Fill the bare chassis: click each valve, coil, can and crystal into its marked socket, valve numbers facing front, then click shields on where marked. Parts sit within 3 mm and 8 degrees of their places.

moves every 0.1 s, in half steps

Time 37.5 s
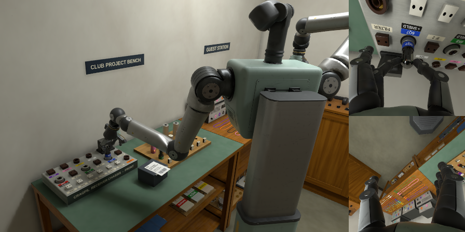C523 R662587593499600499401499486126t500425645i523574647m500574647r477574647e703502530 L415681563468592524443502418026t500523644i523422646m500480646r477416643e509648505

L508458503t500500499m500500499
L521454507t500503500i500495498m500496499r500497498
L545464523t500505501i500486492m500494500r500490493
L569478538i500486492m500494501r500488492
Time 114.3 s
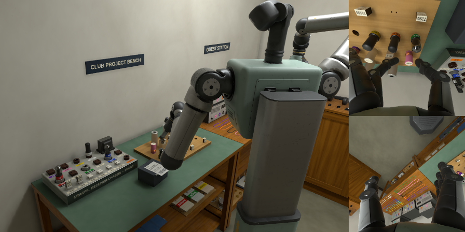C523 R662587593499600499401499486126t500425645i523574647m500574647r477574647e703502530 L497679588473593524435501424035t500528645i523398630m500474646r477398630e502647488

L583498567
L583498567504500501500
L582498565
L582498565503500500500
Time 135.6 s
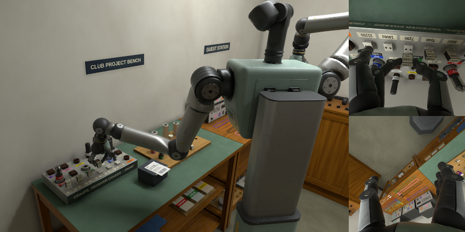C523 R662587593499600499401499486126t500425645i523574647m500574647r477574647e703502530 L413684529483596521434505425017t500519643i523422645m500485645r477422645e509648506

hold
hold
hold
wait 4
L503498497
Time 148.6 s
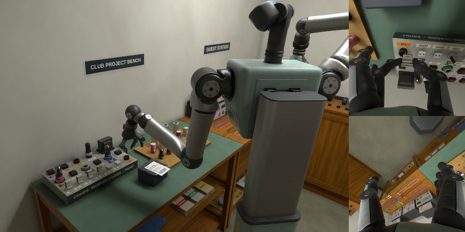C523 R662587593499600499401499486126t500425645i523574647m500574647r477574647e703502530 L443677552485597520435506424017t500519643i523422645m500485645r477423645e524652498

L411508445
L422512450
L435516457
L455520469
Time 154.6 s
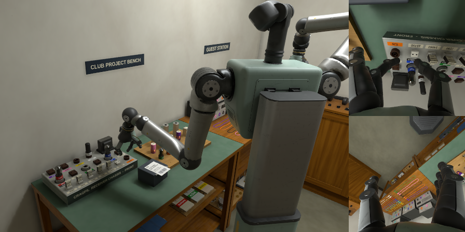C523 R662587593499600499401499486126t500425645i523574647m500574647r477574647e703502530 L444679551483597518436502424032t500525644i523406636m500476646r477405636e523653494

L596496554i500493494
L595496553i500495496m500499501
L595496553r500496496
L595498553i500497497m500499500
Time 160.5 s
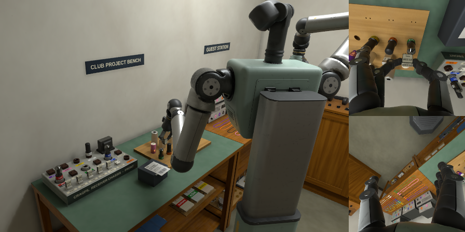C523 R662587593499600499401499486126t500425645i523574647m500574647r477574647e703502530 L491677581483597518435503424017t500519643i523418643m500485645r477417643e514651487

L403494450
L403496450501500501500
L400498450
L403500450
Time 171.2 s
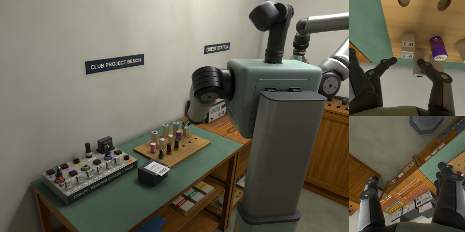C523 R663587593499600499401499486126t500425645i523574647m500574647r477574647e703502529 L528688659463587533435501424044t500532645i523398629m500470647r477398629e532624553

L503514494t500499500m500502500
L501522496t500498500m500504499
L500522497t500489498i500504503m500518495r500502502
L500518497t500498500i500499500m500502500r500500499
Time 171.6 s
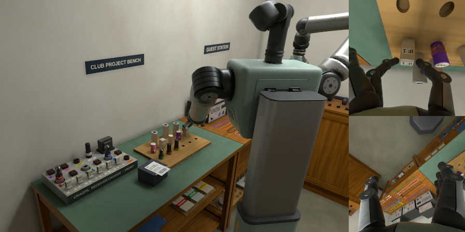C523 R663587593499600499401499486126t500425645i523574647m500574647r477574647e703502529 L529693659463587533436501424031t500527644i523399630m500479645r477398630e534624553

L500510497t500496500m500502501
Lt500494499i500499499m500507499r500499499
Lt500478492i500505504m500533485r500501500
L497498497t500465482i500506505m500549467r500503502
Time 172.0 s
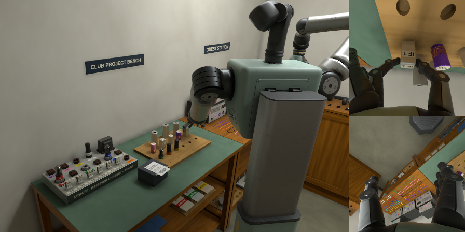C523 R663587593499600499401499486126t500425645i523574647m500574647r477574647e703502529 L529694659463587533435501424026t500525644i523400631m500481645r477402633e534624553

Lt500462479i500506505m500550463r500505504
L497496497t500462479i500506505m500550463r500505504
L499488496i500506505r500503502
L499480496t500463480i500507505r500502502
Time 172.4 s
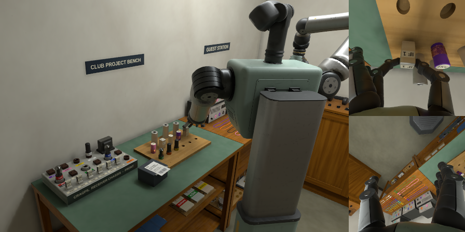C523 R663587593499600499401499486126t500425645i523574647m500574647r477574647e703502529 L529693659463587533435501424025t500523643i523407637m500481645r477409639e534624553

L499472496i500507504r500502501
L499464496i500506504r500502501
L494450494i500507504
L490436490i500507504
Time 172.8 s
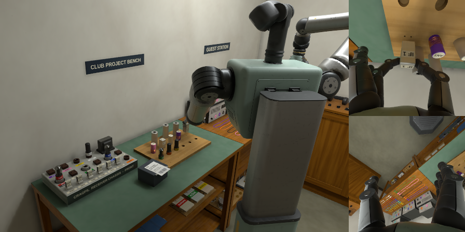C523 R663587593499600499401499486126t500425645i523574647m500574647r477574647e703502529 L528684658463587533435501424025t500523643i523415642m500481645r477415643e531625552

L480426480i500504502
L468420470i500503501
L452426455i500503501
L439436442499500501500
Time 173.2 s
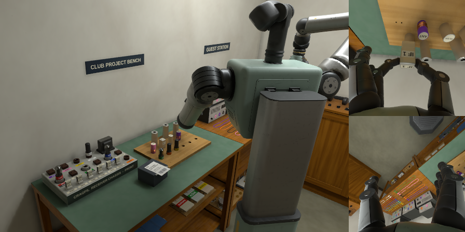C523 R663587593499600499401499486126t500425645i523574647m500574647r477574647e703502529 L520668651463587533435502424025t500523643i523420644m500481645r477416643e520628547

L428448433i500503501
L424460429
L420470425
L418478423
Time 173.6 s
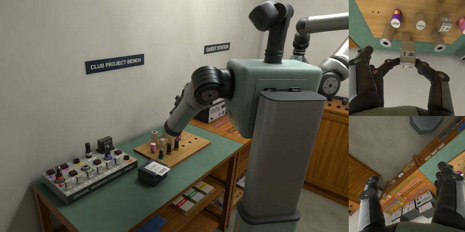C523 R663587593499600499401499486126t500425645i523574647m500574647r477574647e703502529 L504660636463587533435501424025t500523643i523422645m500481645r477416643e504633536

L420486425500500500500
L420490425
L420494425
L421498426
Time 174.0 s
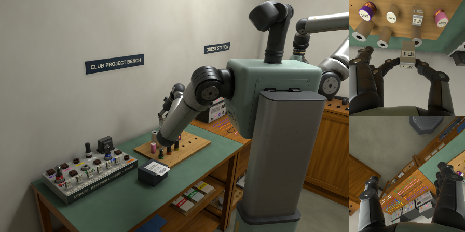C523 R662587593499600499401499486126t500425645i523574647m500574647r477574647e703502529 L487659620464587533435502424025t500523643i523422645m500481645r477416643e496638520

L420498425500500500500e487518433
L421498426e496518436
L421498426e506520441
L421498426e519520445
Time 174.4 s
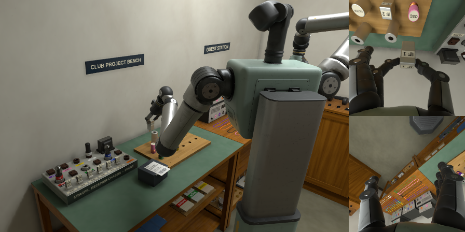C523 R662587593499600499401499486126t500425645i523574647m500574647r477574647e703502529 L469659604464587533435502424025t500523643i523422645m500481645r477416643e496643505

L420498425e527520453
L421498426503500500500e535520465
L421498426e540520477
L421498426e541516490
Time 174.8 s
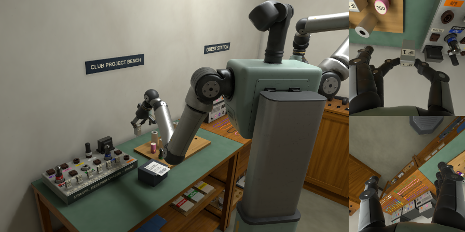C523 R662587593499600499401499486126t500425645i523574647m500574647r477574647e703502530 L451659587465587535435504424025t500523643i523422645m500481645r477416643e505648497

L421498426e540512503
L420496425
L420496425500498500500
L420498425
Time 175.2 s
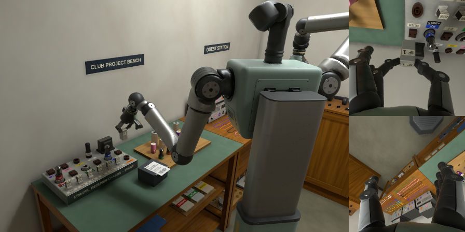C523 R662587593499600499401499486126t500425645i523574647m500574647r477574647e703502530 L434659571465587535435504424025t500523643i523422645m500481645r477416643e514650500

L420498428
L421498426
L420498425
L418498423
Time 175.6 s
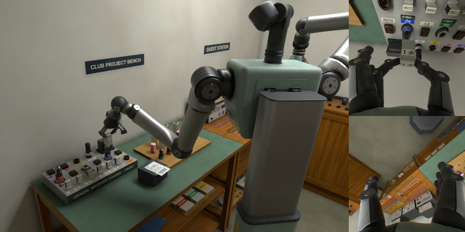C523 R662587593499600499401499486126t500425645i523574647m500574647r477574647e703502530 L417659555465587535435504424025t500523643i523422645m500481645r477416643e514648510

L420500425500498500500
L420504425
L421508423500500500500
L422512425
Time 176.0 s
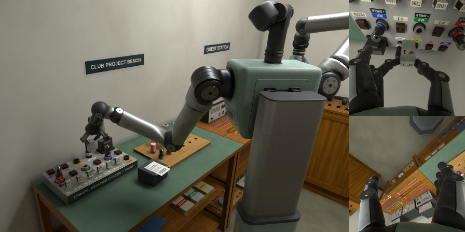C523 R662587593499600499401499486126t500425645i523574647m500574647r477574647e703502530 L399661539466587536435505424025t500523643i523422645m500481645r477416643e504643517

L424520426
L427528429
L438536440
L455540455
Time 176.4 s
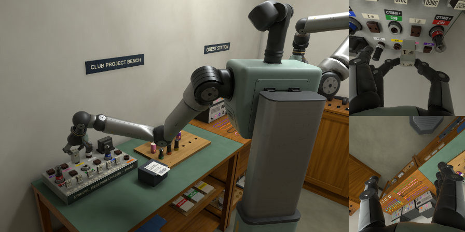C523 R662587593499600499401499486126t500425645i523574647m500574647r477574647e703502530 L384668525466587536435505425025t500523643i523422645m500481645r477416643e491637517

L473540470
L489536486
L499526496
L503514497
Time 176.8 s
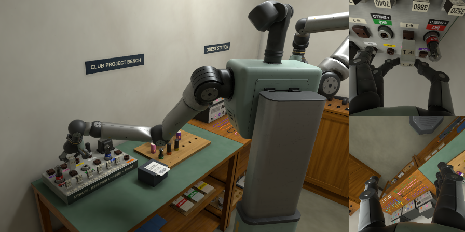C523 R662587593499600499401499486126t500425645i523574647m500574647r477574647e703502530 L381676523466587535435505424025t500523643i523422645m500481645r477416643e489636516

L503506497
hold
hold
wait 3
L506496500
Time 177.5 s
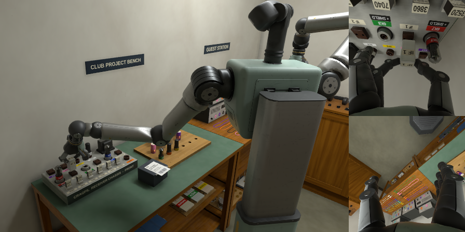C523 R662587593499600499401499486126t500425645i523574647m500574647r477574647e703502530 L381677523466587535435505424025t500523643i523422645m500481645r477416643e489636516

hold
hold
hold
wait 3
L501498501
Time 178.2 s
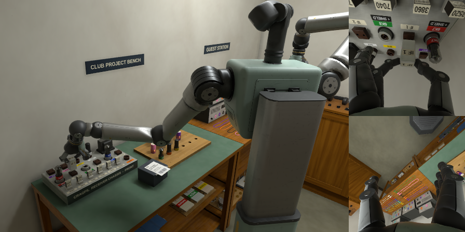C523 R662587593499600499401499486126t500425645i523574647m500574647r477574647e703502530 L382676523466587535435505424025t500523643i523422645m500481645r477416643e490636516

L499498504
L500500503499502501500
L501502499
L501506499
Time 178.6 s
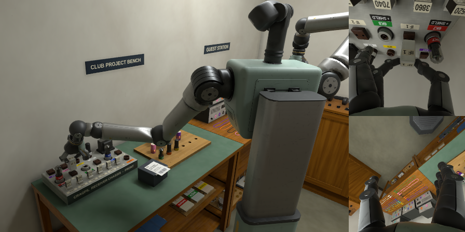C523 R662587593499600499401499486126t500425645i523574647m500574647r477574647e703502530 L382677524465587535434504425025t500523643i523422645m500481645r477416643e490636516

L501506499
L501508499
L504512499
L504510499
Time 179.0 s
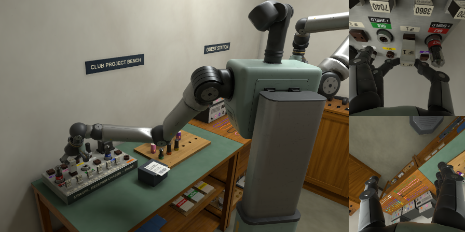C523 R662587593499600499401499486126t500425645i523574647m500574647r477574647e703502530 L382680524466587535434504425025t500523643i523422645m500481645r477416643e490636516

L501508499
hold
hold
hold
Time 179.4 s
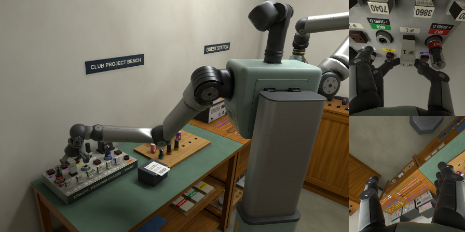C523 R662587593499600499401499486126t500425645i523574647m500574647r477574647e703502530 L382681524465587535434504425025t500523643i523422645m500481645r477416643e490637516

L503512497
L501528499
L504538499501500499500
L503546500
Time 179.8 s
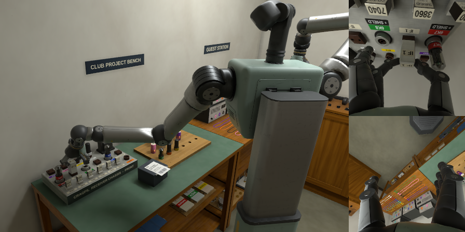C523 R664588593499600499401499486126t500425645i523574647m500574647r477574647e703502530 L382682524464586535434503425024t500522643i523422645m500480645r477416643e490636517

L503546500
hold
hold
hold
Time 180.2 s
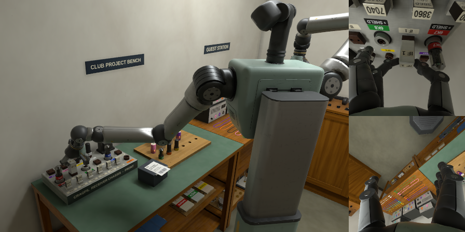C523 R664588593499600499401499486126t500425645i523574647m500574647r477574647e703502530 L381682523463586536434503425024t500521642i523422645m500479644r477416643e490636517

L504526501
L504510501t500467483m500550466
L503500500t500470486m500546471
L504492499t500473488m500543475
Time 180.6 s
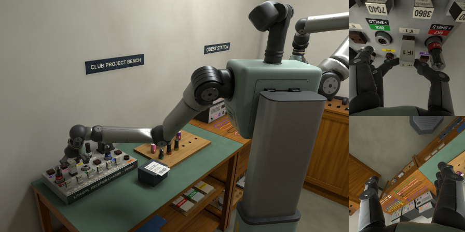C523 R662587593499600499401499485126t500425645i523574647m500574647r477574647e703502530 L381682524465587535434504425025t500522643i523422645m500480645r477416643e490637516

L504492499t500475490m500540478
Lt500476490m500538480
Lt500477491m500536482
Lt500478492m500533484
Lt500484495m500525490r500496498
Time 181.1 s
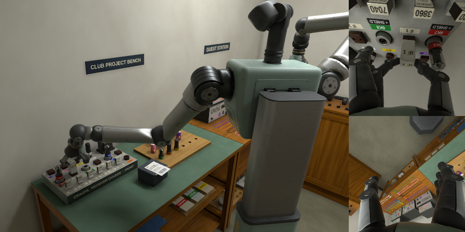C523 R662587593499600499401499486126t500425645i523574647m500574647r477574647e703502530 L382681524466587535434504425025t500523643i523422645m500480645r477416643e490637516

L501496499t500494498m500509497r500499499
Lt500500499m500500499r500501500
L501486499t500501500m500500499r500501501
L506472500m500500499r500503502
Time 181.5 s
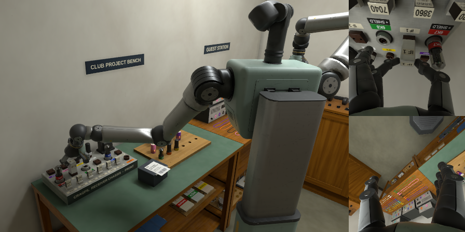C523 R662587593499600499401499486126t500425645i523574647m500574647r477574647e703502530 L382680524466587535434504425029t500525644i523422645m500478646r477416643e490636516

L518464507t500500499m500499500
L534468517t500503500i500495498m500496501r500497498
L554476531t500505501i500486492m500494501r500490493
L572486541499500499500t500503501i500483491m500496501r500489493
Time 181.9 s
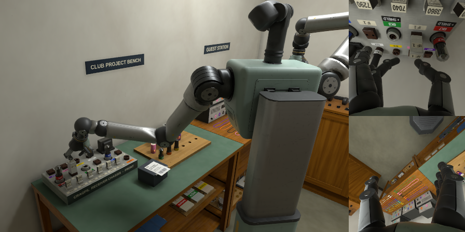C523 R662587593499600499401499486126t500425645i523574647m500574647r477574647e703502530 L388674528465587535434504425034t500527643i523418643m500476646r477415642e496639518

L585492548497500497500i500484490r500486490
L589492553497500497500t500500501i500488492r500490492
L590494554497500497500t500500501
L590496554497500497500r500496497
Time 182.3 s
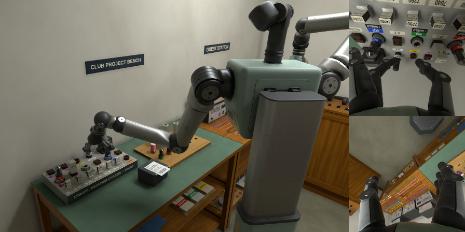C523 R662587593499600499401499486126t500425645i523574647m500574647r477574647e703502530 L407672539467588533435503424037t500528645i523401633m500474646r477403634e512646516

L593498554497502494500i500496497r500494495e551524455
L590498554496502493500e537522444
L588500554494500494500r500496496
L590500554494500494500i500499499r500498498
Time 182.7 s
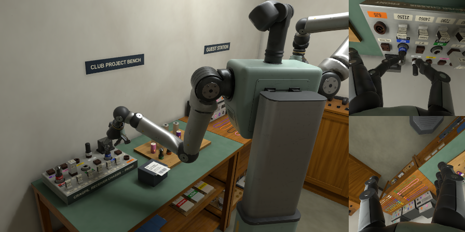C523 R662587593499600499401499486126t500425645i523574647m500574647r477574647e703502530 L427672551470591529435503424037t500528645i523399630m500473646r477398630e521651504

L589500553496502493500
L589500553496502493500i500498498
L589498555494500494500
L589498555494500494500e463496460
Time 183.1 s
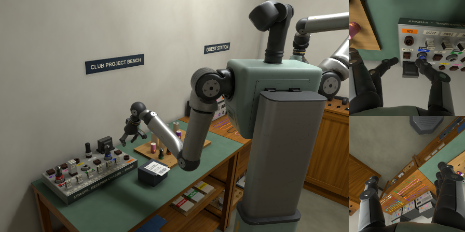C523 R662587593499600499401499486126t500425645i523574647m500574647r477574647e703502530 L447672563474593525435502424037t500528645i523399631m500473646r477398629e520652491

L588500554496502493500e460492477
L589500553496502493500e465492493
L588500551494500494500e467492507
L588502554494500494500e470492518
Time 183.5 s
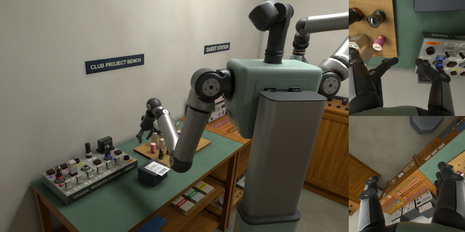C523 R662587593499600499401499486126t500425645i523574647m500574647r477574647e703502530 L467672575477595521435501424037t500528645i523399631m500473646r477398629e511651487

L588504554497500494500e476492530
L588506554499500496500e484494535
L588510554497500497500e491496542
L585516551499500496500e498496544
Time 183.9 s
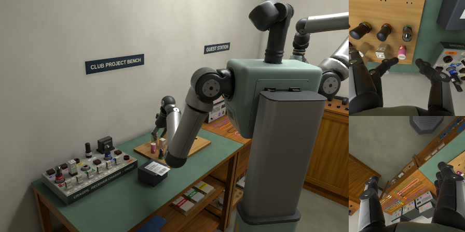C523 R662587593499600499401499486126t500425645i523574647m500574647r477574647e703502530 L486674587480596518435500424037t500528645i523399631m500473646r477398629e506649494

L573522543e507498538
L561528536500502497500
L540532523
L520532511
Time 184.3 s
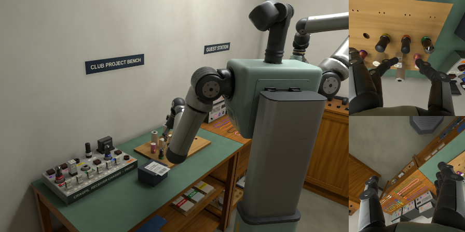C523 R663587593499600499401499486126t500425645i523574647m500574647r477574647e703502530 L500680595481597517435500424037t500528645i523399631m500473646r477398629e508649500

L508524503
L501514499
L497506497
hold
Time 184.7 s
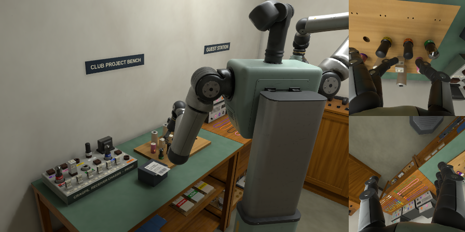C523 R662587593499600499401499486126t500425645i523574647m500574647r477574647e703502530 L501684596482597517435501424037t500528645i523399631m500473646r477398629e510649499

hold
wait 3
L497500497
hold
hold
